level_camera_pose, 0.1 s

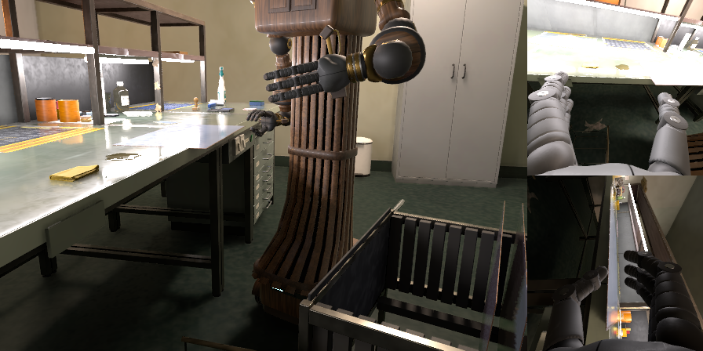R -44 225 1806, -65 3 -76, -2 -100 -3, 24, tips 0 -20 143, 23 21 146, 0 21 146, -23 21 146. L 45 28 947, -92 22 33, 33 -6 94, 126, tips 0 76 145, 23 -74 147, 0 -74 147, -23 -74 147. Camera 1045, 0 24 97, 100 -1 0
R489556701435503424498400497024t500500500i500500500m500500500r500500500 L511507487408522533533494594126t500500500i500500500m500500500r500500500

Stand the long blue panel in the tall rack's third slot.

R484560703437501423500400499020t500502502i500497500m500497500r500497500
